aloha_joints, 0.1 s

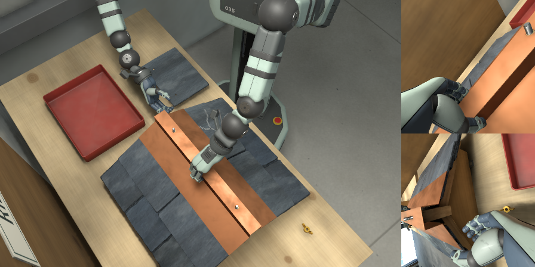R joints 93 62 43 114 -11 -14 39, 440 -103 937, 8 98 16, 42 11 -90, 36, tips 13 15 105, 18 63 106, 3 64 105, -10 64 102. L joints 131 -10 -6 93 -22 -1 -10, 598 114 973, 0 0 -100, -91 42 0, 34, tips 13 -14 104, 17 -61 105, 3 -61 105, -11 -61 102. Torso joints 760. Base. Camera 973 325 2037, -40 -23 -89, -48 88 -1
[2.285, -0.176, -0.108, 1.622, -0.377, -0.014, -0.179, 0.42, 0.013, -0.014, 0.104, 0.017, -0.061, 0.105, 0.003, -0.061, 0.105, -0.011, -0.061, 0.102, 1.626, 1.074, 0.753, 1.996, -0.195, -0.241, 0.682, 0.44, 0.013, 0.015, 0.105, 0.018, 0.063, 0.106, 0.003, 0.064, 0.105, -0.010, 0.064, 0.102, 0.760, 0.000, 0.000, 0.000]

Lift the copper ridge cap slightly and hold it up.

[2.309, -0.177, -0.107, 1.635, -0.378, -0.021, -0.175, 0.24, 0.015, -0.044, 0.095, 0.017, -0.045, 0.101, 0.003, -0.051, 0.102, -0.011, -0.057, 0.102, 1.627, 1.077, 0.751, 2.002, -0.194, -0.238, 0.678, 0.45, 0.012, 0.015, 0.105, 0.018, 0.064, 0.106, 0.003, 0.064, 0.105, -0.010, 0.064, 0.102, 0.760, 0.000, 0.000, 0.000]
